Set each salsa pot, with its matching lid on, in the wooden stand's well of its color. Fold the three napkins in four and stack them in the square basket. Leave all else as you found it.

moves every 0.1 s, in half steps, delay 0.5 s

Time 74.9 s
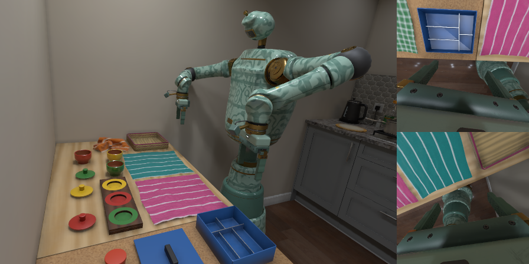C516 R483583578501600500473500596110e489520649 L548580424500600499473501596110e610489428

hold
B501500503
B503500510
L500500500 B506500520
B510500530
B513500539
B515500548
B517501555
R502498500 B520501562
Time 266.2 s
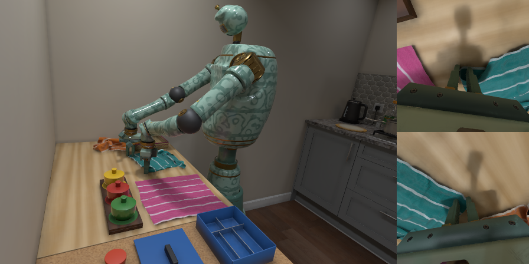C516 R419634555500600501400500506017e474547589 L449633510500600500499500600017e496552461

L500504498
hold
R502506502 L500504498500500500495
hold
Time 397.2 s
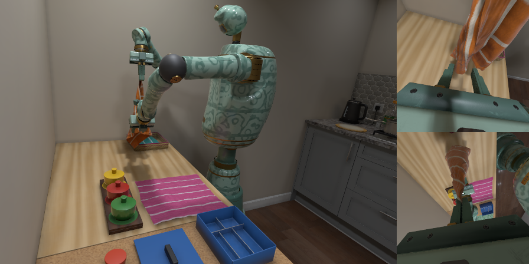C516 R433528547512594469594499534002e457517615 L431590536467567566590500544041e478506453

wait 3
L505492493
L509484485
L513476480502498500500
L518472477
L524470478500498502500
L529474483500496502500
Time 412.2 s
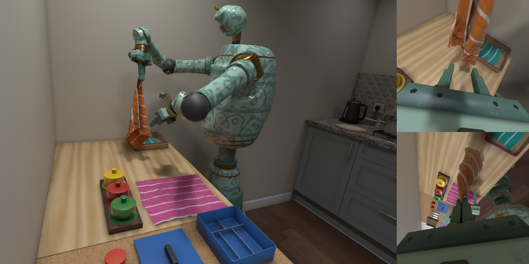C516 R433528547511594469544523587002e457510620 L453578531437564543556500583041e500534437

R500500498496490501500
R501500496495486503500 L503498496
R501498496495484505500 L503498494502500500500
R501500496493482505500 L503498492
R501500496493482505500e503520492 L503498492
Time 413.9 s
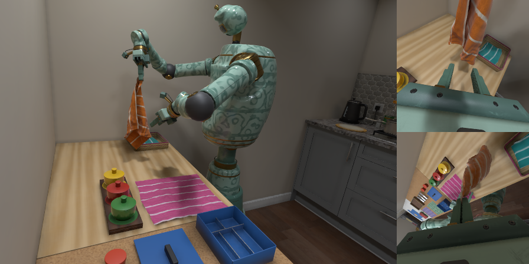C516 R433528544515591461507538592002e458517617 L454577527436563544557500582041e503532433

R500500498493482507500 L503498494
R503500496493480507500e499500504 L503496494
R503500496493480505500 L503496494502500500500
R500498498493482505500 L501498492
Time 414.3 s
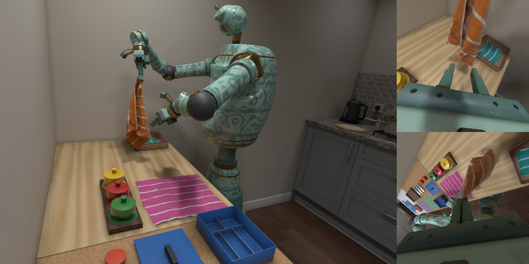C516 R433528544518589458491543590002e458519616 L454576525436562545558500582038e504532431

R501498496493482505500 L501498492
R503500496493482505500 L503498494
R502500498493484505500 L503498494500500502500
R500500498495486503500 L503498494
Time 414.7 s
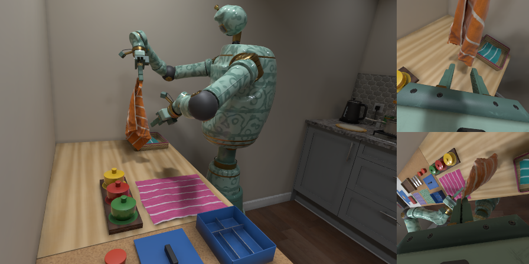C516 R433529543520588457477547585002e458520615 L455576524436562545558500581038e506531430

R500500498497488504500
R502498498498492502500 L500498498500502500500
R502498500498496502500
hold
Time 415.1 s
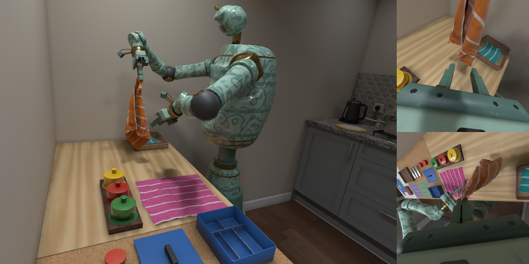C516 R433529542523586455464550578002e458521614 L455576523436562546558499581038e507530428

hold
R500500500
hold
hold
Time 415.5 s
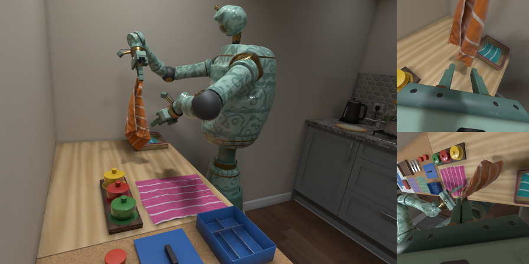C516 R433529542525586455457552574002e458521613 L455575522436561546559500581038e508530428

hold
hold
hold
hold
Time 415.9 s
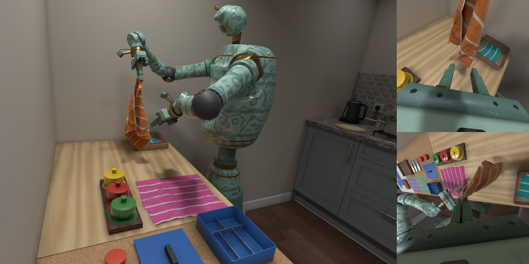C516 R433529542524586455457552574002e458521613 L455575522436561546559500581038e508530428

hold
hold
hold
hold
hold
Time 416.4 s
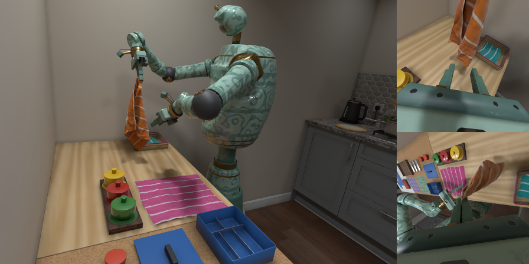C516 R433529542524586455457552574002e458521613 L455575522436561546559500581038e508530428

hold
hold
hold
hold
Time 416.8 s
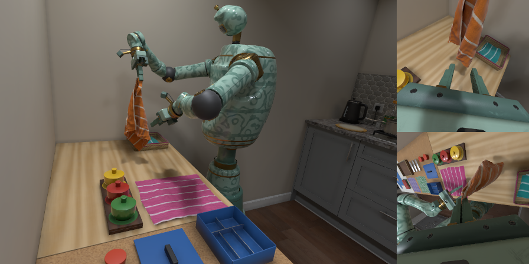C516 R433529542524586455457552574002e458521613 L455575522436561546559500581038e508530428

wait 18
L493494503500500500497
L485488506
L476482508502502502497
L470476509502502502494e479480507
L470476509502502502500e476476508
L470476511502504502500e478480509
L470476511
L468474511502502502495
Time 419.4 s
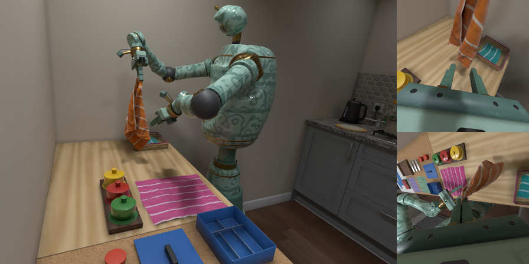C516 R433529542524586455457552574002e458521613 L454575522436561546559500581035e507529428

L470476511502504502500
L470476511
L468474509
L468476509502502502495
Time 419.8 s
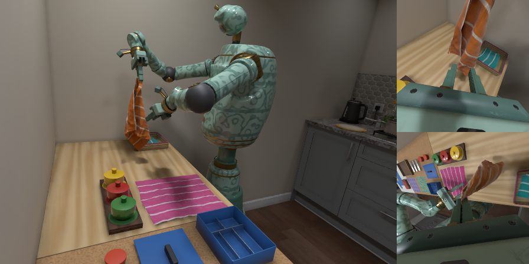C516 R433529542524586455457552574002e458521613 L448570524436560548560500580029e502525430

L472478510502504502500
L474478510
L481484507
L489490504500502502500
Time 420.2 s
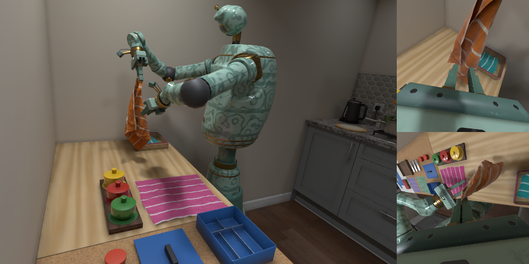C516 R433529542524586455457551574002e458521613 L440564527437559551562500578024e498522432

L496494501
hold
hold
hold
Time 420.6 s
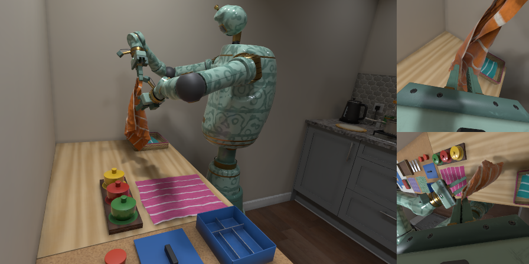C516 R433529542524586455457551574002e458521613 L433559529437558552563500577019e494518434

L497504504
L493508507
L488510512
L484512513
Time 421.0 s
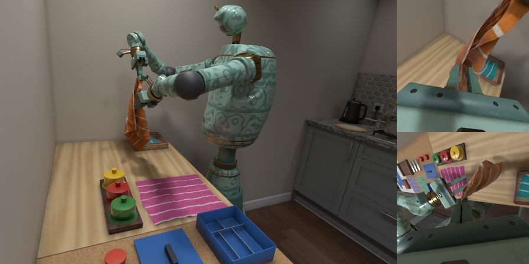C516 R433529542524586455457552574002e458521613 L431558530437557552564500577019e493517435

L484514513
L484514513
L484514512
L486516512502500500500
L488518510
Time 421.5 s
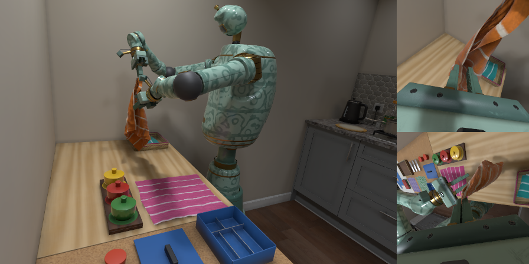C516 R433529542524586455457551574002e458521613 L430559531437557553564500577019e492518436

L491522507
L498524502500500500497
L500526498
L502526498e502508502
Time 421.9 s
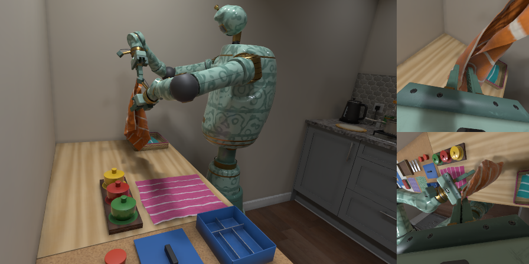C516 R433529542524586455457551574002e458521613 L426563534437557553564500577019e489520440

L502524498e501508504
L500522498
L502522500
L502516500
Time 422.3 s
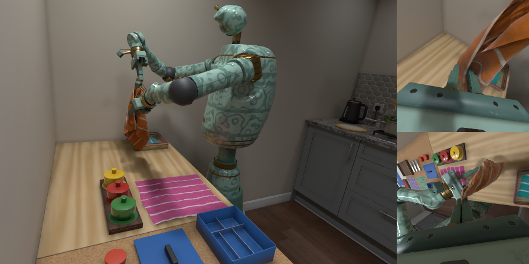C516 R433529542524586455457552574002e458521613 L424568535437557553564500577017e489524442

L500510498
L500504500
hold
hold
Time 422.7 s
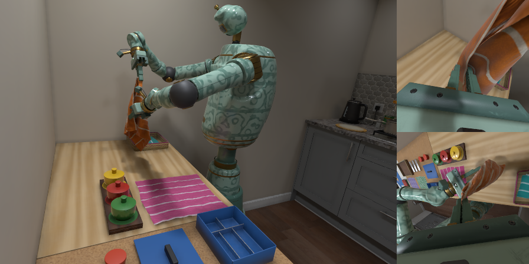C516 R433529542524586455457552574002e458521613 L424573535437557553564500577016e490526443

hold
hold
hold
hold
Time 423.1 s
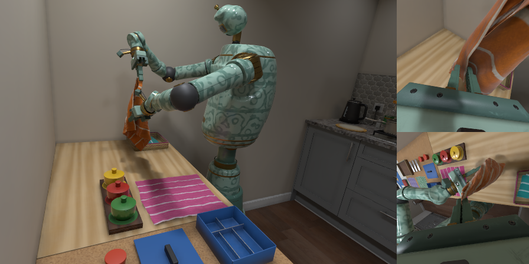C516 R433529542524586455457552574002e458521613 L424576535437557553564500577016e490528443

hold
hold
hold
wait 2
L500502500500496500500
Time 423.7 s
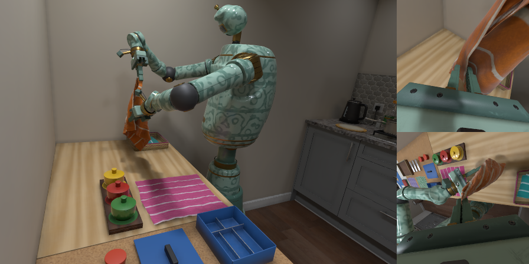C516 R433529542524586455457552574002e458521613 L424576535437557553564500577016e490528443

L500506500500494500500
L502508500500492500500
L502510500500488500500
L500512500500488502500
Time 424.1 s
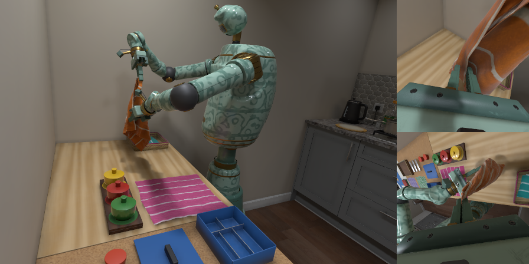C516 R433529542524586455457552574002e458521613 L424576535437557553564500577016e490528443

L500512500500488502500
L500512500502486500500
L500510500502486500500
L502512500500488502500
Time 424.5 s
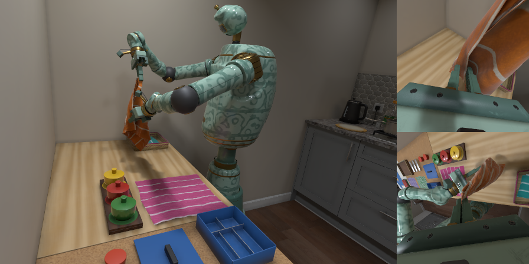C516 R433529542524586455457552574002e458521613 L424577535435557550560500580016e491530444

L502514500500490502500
L502514500502492502500
L502514500502492502500
L502514500500490502500
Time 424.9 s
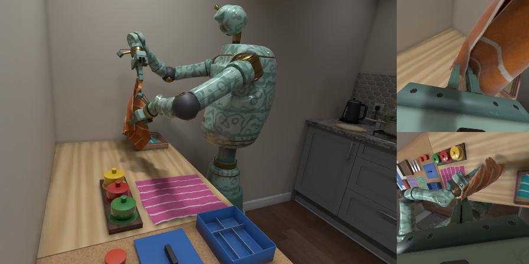C516 R433529542524586455457552574002e458521613 L423580535430556543552499585016e492536447

L500512500500492500500
L502510502500494500500
L502506500
hold
